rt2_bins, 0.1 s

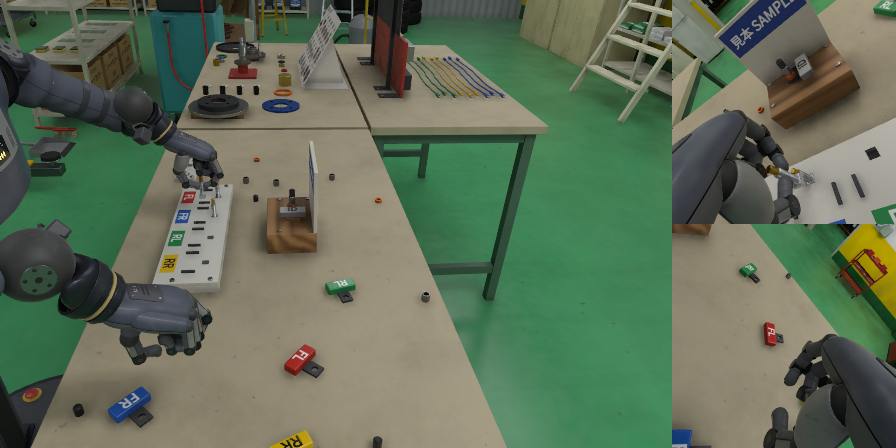R 401 -419 125, 6 1 -100, 96 26 6, 14, tips 17 27 107, 18 67 108, 6 44 74, -10 40 67, -21 39 60. L 449 91 97, 6 0 -100, -100 0 -6, 0, tips 18 -34 106, 19 -54 109, 7 -45 63, -10 -43 56, -22 -42 51. Base. Camera 475 -925 621, 22 82 -52, 97 -24 3

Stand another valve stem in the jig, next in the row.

0 128 128 128 128 128 128 219 128 128 128 128 128 128 128 128 128 128 128 128 128 128 128 130 113 121 128 128 128 255 128 128 128 128 128 128 128 128 128 128 128 128 128 128 128 128 128 128
